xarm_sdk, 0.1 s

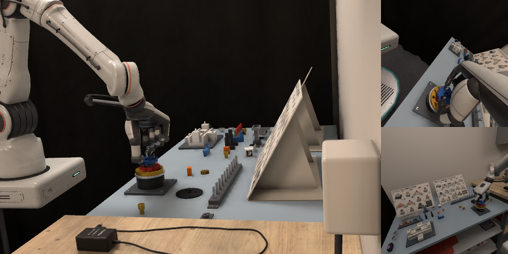R 466 33 88, 0 1 -100, 5 100 1, 29, tips 22 31 157, 24 98 155, 9 64 89, -15 61 79, -32 59 73. Base. Camera 948 -1182 424, -26 95 -19, 96 25 -9
arm.set_servo_cartesian([466.4, 32.7, 87.6, 179.7, -0.3, 177.4])
arm.set_gripper_position(182)
arm.move_thumb(22.1, 30.6, 156.6)
arm.move_index(24.2, 98.2, 155.0)
arm.move_middle(9.3, 63.9, 89.5)
arm.move_ring(-14.7, 60.6, 79.3)
arm.move_little(-31.7, 59.2, 72.6)
base.move(0.0, 0.0, 0.0)

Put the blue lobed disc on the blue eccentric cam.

arm.set_servo_cartesian([467.1, 32.9, 80.9, 179.7, -0.3, 177.4])
arm.set_gripper_position(86)
arm.move_thumb(22.9, 39.7, 154.0)
arm.move_index(25.6, 89.6, 151.7)
arm.move_middle(9.2, 64.1, 89.9)
arm.move_ring(-15.0, 61.0, 78.9)
arm.move_little(-30.6, 59.3, 73.4)
base.move(-0.1, 0.1, 0.0)
